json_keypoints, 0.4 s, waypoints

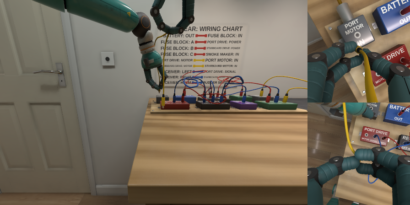R 521 -44 251, 39 14 -91, 27 -96 -3, 0, tips 0 -8 129, 12 3 130, -12 3 130. L 666 -22 94, 29 -29 -91, -49 -86 12, 0, tips 0 9 145, 12 -10 147, -12 -1 144. Base. Head 0 13. Camera 190 0 123, 98 0 -22, 0 -100 0
{"right": {"points": [473.9, -60.9, 359.8, 518.5, -34.8, 251.1, 523.9, -54.1, 250.5], "thumb": [0.0, -7.5, 129.3], "index": [11.5, 2.9, 129.9], "middle": [-11.5, 3.2, 130.4]}, "left": {"points": [631.1, 12.8, 203.4, 660.8, -31.0, 95.2, 670.5, -13.7, 92.7], "thumb": [0.0, 9.3, 145.5], "index": [11.5, -10.5, 146.8], "middle": [-11.5, -0.9, 144.2]}, "base": [0.0, 0.0, 0.000], "head": [0.000, 0.219]}

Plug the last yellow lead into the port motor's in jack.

{"right": {"thumb": [0.0, -3.5, 126.7], "index": [11.5, 0.6, 128.7], "middle": [-11.5, -0.6, 128.9]}, "left": {"points": [655.9, -1.2, 199.5, 679.7, -44.8, 89.8, 689.2, -27.4, 86.8], "thumb": [0.0, 1.9, 142.6], "index": [11.5, 2.2, 141.0], "middle": [-11.5, 0.8, 143.5]}, "base": [0.0, -0.1, 0.000]}
